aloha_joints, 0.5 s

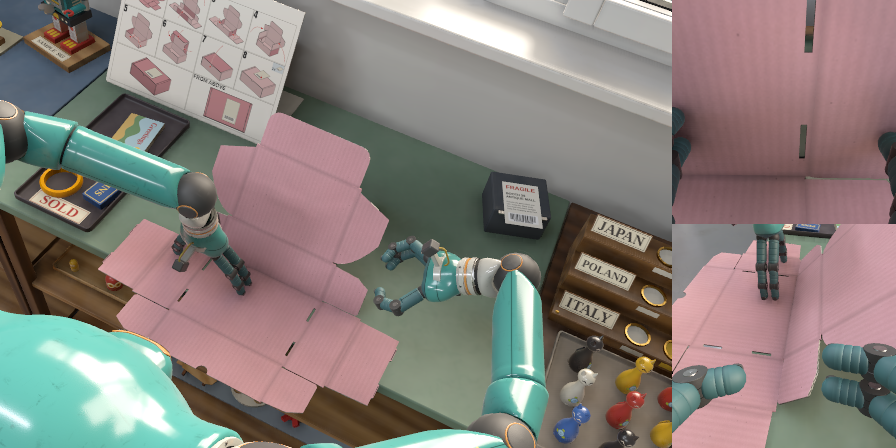R joints 65 59 -42 66 131 -81 -3, 545 -197 900, -10 86 -51, 98 17 8, 46, tips 0 -32 129, 12 31 131, -12 31 131. L joints 90 49 -84 101 72 -71 -17, 490 108 777, 14 -1 -99, 5 100 -1, 126, tips 0 75 145, 12 -75 146, -12 -74 146. Torso joints 440. Base. Camera -150 -330 1861, 61 20 -77, 44 -89 11
[1.563, 0.851, -1.465, 1.763, 1.249, -1.239, -0.303, 1.00, 0.000, 0.075, 0.145, 0.012, -0.075, 0.146, -0.012, -0.074, 0.146, 1.137, 1.022, -0.727, 1.157, 2.287, -1.408, -0.053, 0.37, 0.000, -0.032, 0.129, 0.012, 0.031, 0.131, -0.012, 0.031, 0.131, 0.440, 0.000, 0.000, 0.000]

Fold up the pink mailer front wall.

[1.555, 0.850, -1.467, 1.758, 1.245, -1.231, -0.306, 0.94, 0.000, 0.072, 0.147, 0.012, -0.070, 0.148, -0.012, -0.074, 0.146, 1.140, 1.021, -0.728, 1.153, 2.287, -1.412, -0.053, 0.37, 0.000, -0.032, 0.129, 0.012, 0.032, 0.131, -0.012, 0.031, 0.131, 0.440, 0.002, -0.001, 0.000]
